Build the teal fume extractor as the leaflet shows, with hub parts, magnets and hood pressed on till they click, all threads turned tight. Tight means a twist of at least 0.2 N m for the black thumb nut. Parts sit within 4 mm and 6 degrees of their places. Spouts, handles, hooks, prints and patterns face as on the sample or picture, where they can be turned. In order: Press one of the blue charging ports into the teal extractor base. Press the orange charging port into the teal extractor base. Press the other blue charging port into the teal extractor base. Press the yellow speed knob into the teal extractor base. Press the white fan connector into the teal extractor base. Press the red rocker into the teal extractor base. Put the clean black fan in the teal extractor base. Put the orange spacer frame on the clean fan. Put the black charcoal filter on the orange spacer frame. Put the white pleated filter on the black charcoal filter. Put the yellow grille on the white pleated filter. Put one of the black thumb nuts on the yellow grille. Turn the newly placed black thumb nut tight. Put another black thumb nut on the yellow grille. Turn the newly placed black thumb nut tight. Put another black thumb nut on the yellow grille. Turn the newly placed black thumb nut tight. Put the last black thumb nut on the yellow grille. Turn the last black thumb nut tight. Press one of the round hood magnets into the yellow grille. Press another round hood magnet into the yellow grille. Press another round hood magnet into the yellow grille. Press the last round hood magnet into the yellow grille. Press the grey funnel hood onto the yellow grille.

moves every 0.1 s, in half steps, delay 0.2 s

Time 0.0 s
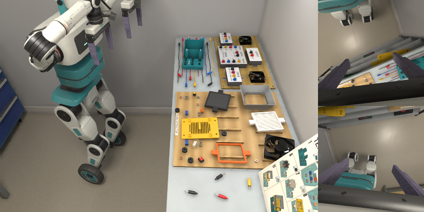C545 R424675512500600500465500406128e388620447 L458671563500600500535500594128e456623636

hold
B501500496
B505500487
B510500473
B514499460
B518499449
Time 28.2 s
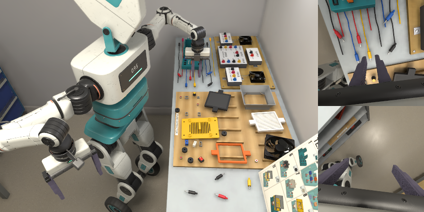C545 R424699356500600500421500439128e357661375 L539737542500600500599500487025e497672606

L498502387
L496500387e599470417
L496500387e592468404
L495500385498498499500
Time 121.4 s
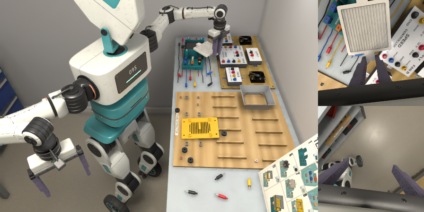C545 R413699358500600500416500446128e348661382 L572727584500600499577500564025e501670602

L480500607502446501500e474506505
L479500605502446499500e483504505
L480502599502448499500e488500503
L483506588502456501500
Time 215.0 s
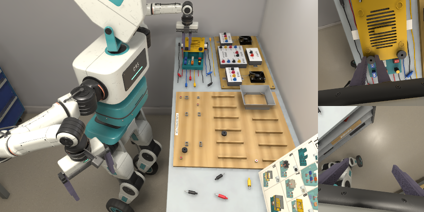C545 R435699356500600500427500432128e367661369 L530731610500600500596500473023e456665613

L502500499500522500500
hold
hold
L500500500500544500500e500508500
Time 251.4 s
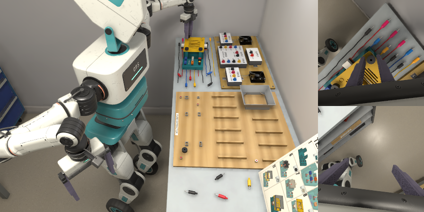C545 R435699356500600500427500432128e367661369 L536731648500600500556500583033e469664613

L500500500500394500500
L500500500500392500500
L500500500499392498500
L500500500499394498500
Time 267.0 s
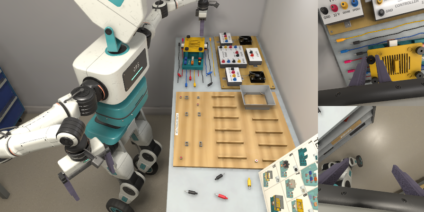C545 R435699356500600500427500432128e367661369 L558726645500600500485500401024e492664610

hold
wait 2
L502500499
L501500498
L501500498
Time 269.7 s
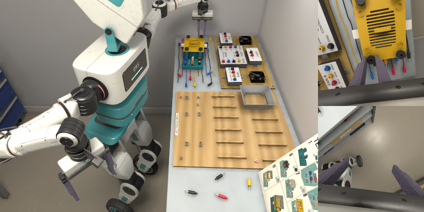C545 R435699356500600500427500432128e367661369 L558730645500600500403500526024e491664610

L500502500500604500500e501508502
L502502499500602500500
L502502499500602500500
L502502499500604500500
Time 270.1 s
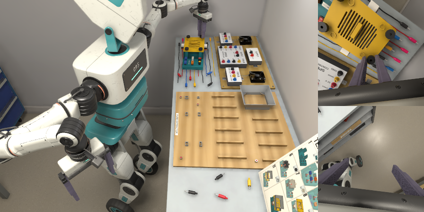C545 R435700356500600500427500432128e367662369 L558730645500600500450500586024e491664610

L502502501500604500500
L502502499500604500500
L502502499500604500500
L502502499500604500500
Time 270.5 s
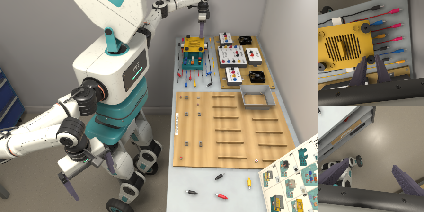C545 R435699356500600500427500432128e367662368 L558730645500600500525500597024e492665610

L502502499500604500500
L502502499500604500500
L502502499500604500500
L502502499500604500500
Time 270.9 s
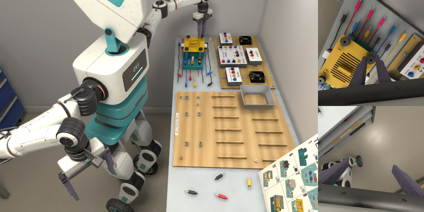C545 R435699356500600500427500432128e367662368 L558730645500600500586500551024e492664610

L502502499500604500500
L502502499500604500510
L502502499500604500509
L502502499500596500500
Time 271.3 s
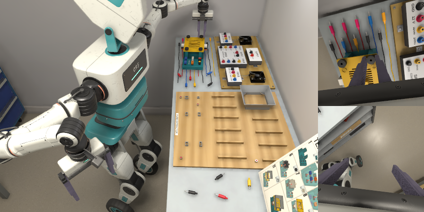C545 R435699356500600500427500432128e367662368 L558730645500600500597500476024e492664610

L502502499500560500500
L500502500500522500500
hold
hold
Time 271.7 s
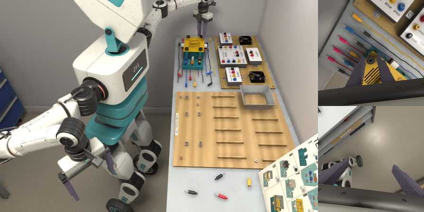C545 R435699356500600500427500432128e367662368 L558731645500600500563500422033e492664610

hold
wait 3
L499498502
hold
hold
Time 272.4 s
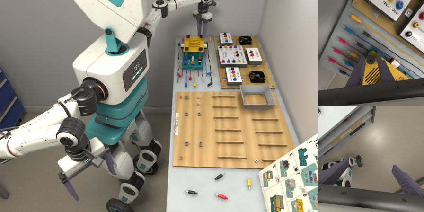C545 R435699356500600500427500432128e367662368 L558731645500600500562500421033e491664610

hold
L500500500500454500500
L500500500500408500500
L500500500500392500500
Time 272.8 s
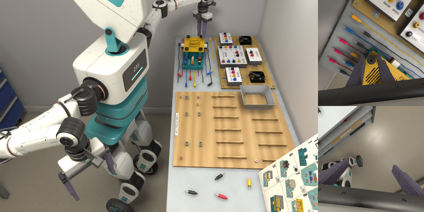C545 R435699356500600500427500432128e367662368 L558730645500600500565500424033e491664610

L500500500500390500500
L500500500500390500500
L500500500500390500500
L500500500500390500500
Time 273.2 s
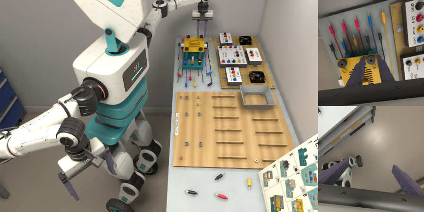C545 R435699356500600500427500432128e367662368 L558730645500600500600500495033e491664610

L500500500500390500500
L500500500500390500500
L500500500500392500500
L500500500500392500500
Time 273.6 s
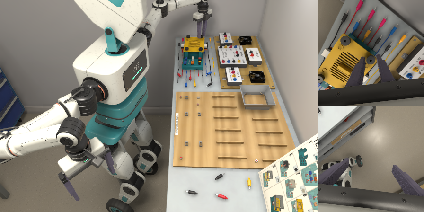C545 R435699356500600500427500432128e367662368 L558730645500600500571500570033e491663610

L500500500500390500500
L499500498500390500500
L499500498500390500500e501508502
L500500500500390500500
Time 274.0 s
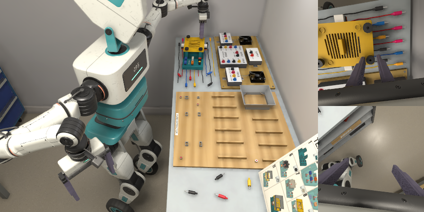C545 R435699356500600500427500432128e367662368 L558730645500600500497500600033e491663610

L500502500500390500500
L500502500500390500500
L500500500500390500500
L500500500500390500500
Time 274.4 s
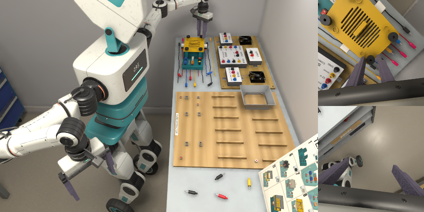C545 R435699356500600500427500432128e367662368 L557731645500600501424499565033e491664610

L500500500500390500500
L500500500499390498500
L500500500499392498500
L500500500500392500500
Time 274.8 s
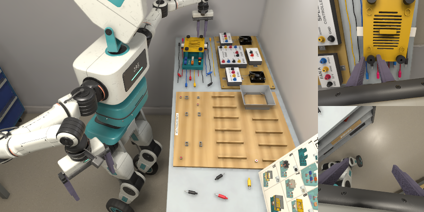C545 R435699356500600500427500432128e367662368 L558730645499600500401499488033e492663610

L500500500500390500500
L500500500500390500500
L500498500500390500485
L500500500500390500500
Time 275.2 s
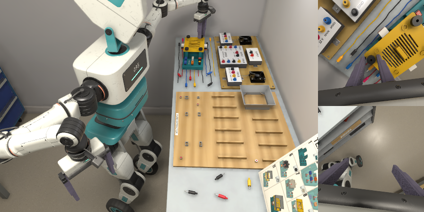C545 R435699356500600500427500432128e367662368 L558731645500600500441500419033e491663610

L500500500500398500500
L501500502500438500500
L501500502500488500500
L501500502502546499491
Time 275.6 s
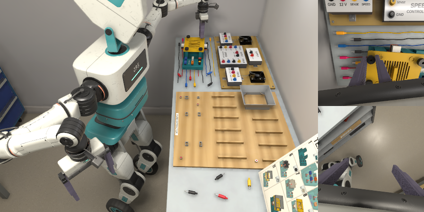C545 R435699356500600500427500432128e367662368 L558730645500600500513500401025e492662610

L501500502500588500500
L501500502500606500500e498508501
L501500502500610500500
L501500502500610500500
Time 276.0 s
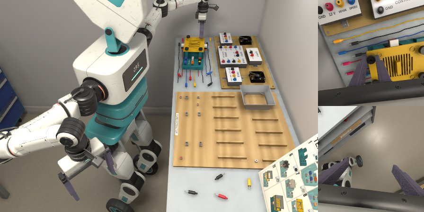C545 R435699356500600500427500432128e367662368 L558730645499600500473500404025e492662610

L501500502499610498500
L501500502500610500500
L501500502500610500500
L501500502500610500500
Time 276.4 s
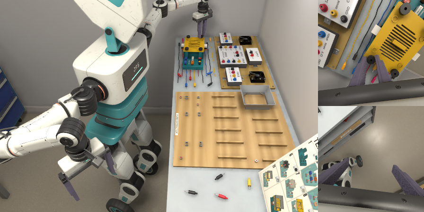C545 R435700356500600500427500432128e367662368 L558730645500600500411500455025e492663610

L501500502500610500500
L501500502500610500500
L501500502500610500500
L501500502500610500500
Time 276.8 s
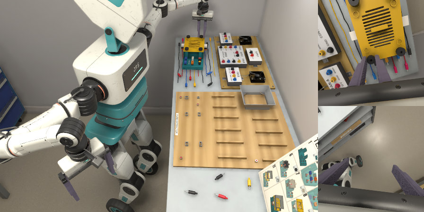C545 R435699356500600500427500432128e367662368 L558730645500600500407500536025e492663610

L501500502500610500500
L501500502500610500500
L501500502500610500500
L501500502500610500500
